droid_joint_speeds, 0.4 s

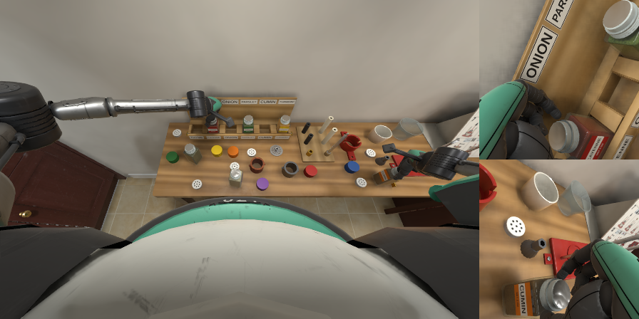R joints 43 99 -90 109 23 -47 90, 283 -577 897, -17 -19 -97, 77 -63 -1, 26, tips 16 20 124, 15 78 125, 6 44 69, -9 40 61, -21 40 55. L joints 71 37 -103 95 28 -55 56, 518 115 906, 11 26 -96, -92 39 0, 33, tips 15 -13 124, 15 -80 126, 7 -44 71, -10 -41 63, -22 -40 57. Torso joints 396. Base. Head 0 63. Camera 68 0 1434, 44 0 -90, 0 -100 0

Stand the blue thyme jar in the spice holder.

[0.11, 0.39, 0.34, 0.49, 0.41, -0.16, -0.52, 0.89, 0.000, 0.000, 0.000, 0.000, 0.000, 0.000, 0.000, 0.000, -0.009, 0.000, 0.002, -0.010, 0.000, 0.002, -0.005, 0.31, 0.39, -0.08, 0.40, 0.38, 0.38, -0.73, 0.65, 0.000, 0.000, 0.000, 0.000, 0.000, 0.000, 0.000, 0.000, 0.000, 0.000, 0.000, 0.004, -0.001, 0.000, 0.003, -0.001, 0.000, 0.000, 0.000, 0.00, 0.00]
